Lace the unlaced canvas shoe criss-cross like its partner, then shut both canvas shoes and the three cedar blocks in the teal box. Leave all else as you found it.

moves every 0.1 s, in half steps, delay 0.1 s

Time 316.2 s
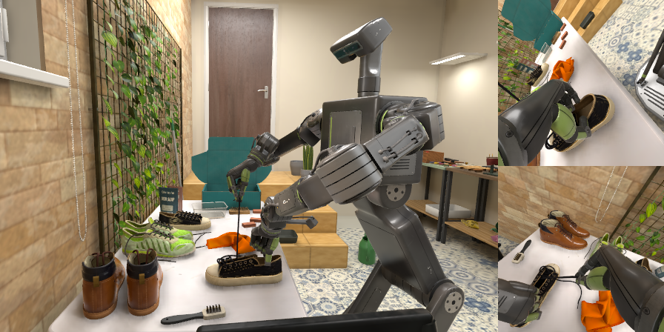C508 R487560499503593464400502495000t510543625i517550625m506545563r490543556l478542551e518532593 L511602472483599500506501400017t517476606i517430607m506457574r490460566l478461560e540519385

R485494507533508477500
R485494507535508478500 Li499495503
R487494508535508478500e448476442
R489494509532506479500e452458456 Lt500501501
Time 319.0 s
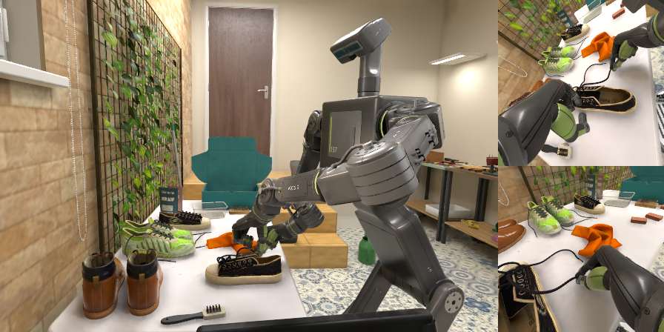C508 R507609501445577467448500585000t510543625i517550625m506545563r490543556l478542551e549570569 L500588457503600503567501426007t517469607i518438607m506457574r490460566l479461559e550518375

R513502506t505500499i500501499m500500504r500499504l501498505e520500505 L470480464515444493500
R515472507t504490499i498511500m500500508r500496507e527500509 L470480464515444493500
R526448515t505489500i498513501m500500506r500498508e548500514 L472480465515444493500
R533436520t504489500i498512501r500499505l500500502e560498516 L474480466515446493500
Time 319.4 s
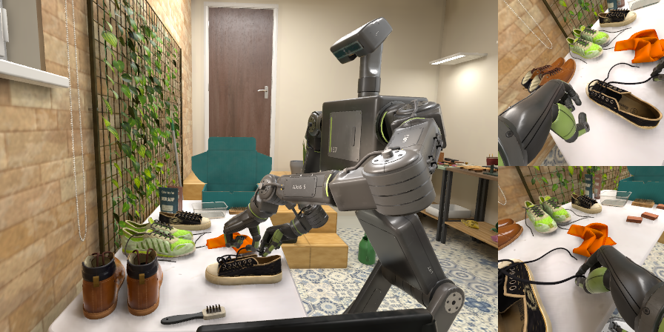C508 R511607503445577467448500585000t513539624i516555625m506544569r490540561l478540555e556570571 L493584450506599516592501460007t517469607i518437608m506457574r490460566l479461560e556520371

R532438519t501495500i499504500m500500502r500501503l500500502e559498512 L477480469515450494500
R519462513t500499500m500500502e539498505 L485488482510468497500
Ri500499500r500500501l500500502 L496496494
R500498500m500500502 L497498501500498500500
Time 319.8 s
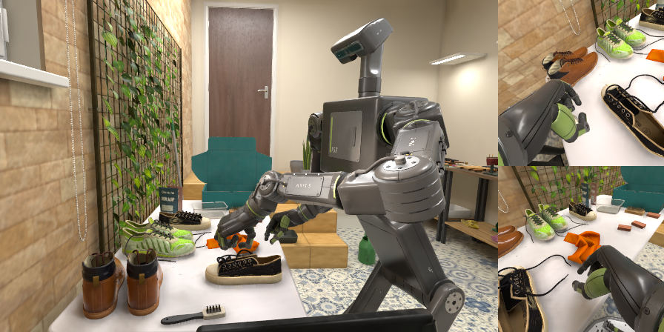C508 R516597506446577467448500585007t515531624i515562625m506545572r490541566l478540558e567570574 L489581445503596526599500488007t517469607i518437608m506457574r490460566l479461560e559523370

hold
Rm500499501l501499501
Rm500499501 L504498501
hold
